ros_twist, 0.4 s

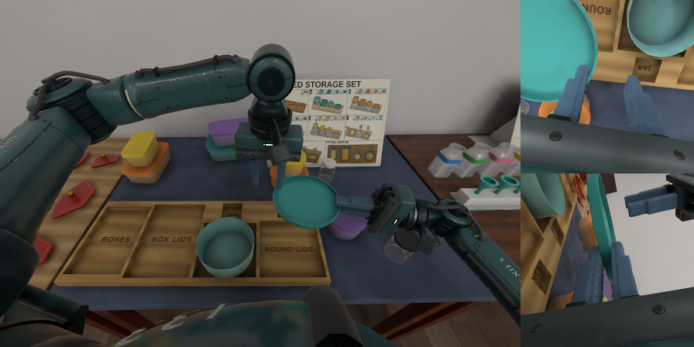R 426 -70 166, -9 100 1, 0 0 100, 10. L 408 84 215, 0 0 -100, -15 99 0, 37. Base. Head 15 43. Camera 110 21 520, 71 19 -68, 25 -97 0

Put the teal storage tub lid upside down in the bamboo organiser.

right_twist: {linear: {x: 0.000, y: 0.001, z: -0.001}, angular: {x: 0.00, y: 0.00, z: 0.00}}
right_gripper: {position: 0.000}
left_twist: {linear: {x: 0.027, y: -0.032, z: -0.023}, angular: {x: 0.00, y: 0.01, z: -0.32}}
left_gripper: {position: 0.019}
cmd_vel: {linear: {x: 0.000, y: 0.000}, angular: {z: 0.000}}
head: {pan: 0.00, tilt: 0.00}
